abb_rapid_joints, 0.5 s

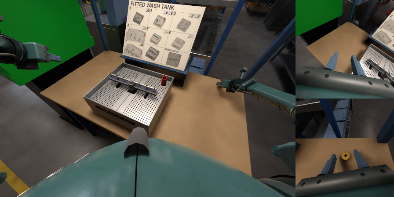R joints 50 62 -70 65 -134 24 43, 611 -545 36, 74 -20 -64, -25 -97 1, 54. L joints 39 61 -16 123 -130 85 37, 514 337 309, 77 2 -63, 1 -100 -1, 40. Torso joints 407. Base. Head -4 50. Camera 107 -6 531, 64 -5 -77, -7 -100 0
T_ROB_R: MoveAbsJ [50.0,62.0,-69.6,65.4,-134.4,23.6,42.5], vmax, fine, tool0;
T_ROB_R: g_MoveTo 54.1;
T_ROB_L: MoveAbsJ [39.4,61.1,-16.3,123.2,-130.3,84.8,36.7], vmax, fine, tool0;
T_ROB_L: g_MoveTo 39.6;
Set_torso [407.3];
Set_base [0.0,0.0,0.0];
Set_head [-4.1,49.9];

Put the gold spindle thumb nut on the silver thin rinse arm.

T_ROB_R: MoveAbsJ [50.1,58.1,-70.5,58.9,-132.3,20.6,39.4], vmax, fine, tool0;
Set_base [0.1,0.2,0.0];
Set_head [-4.1,49.8];
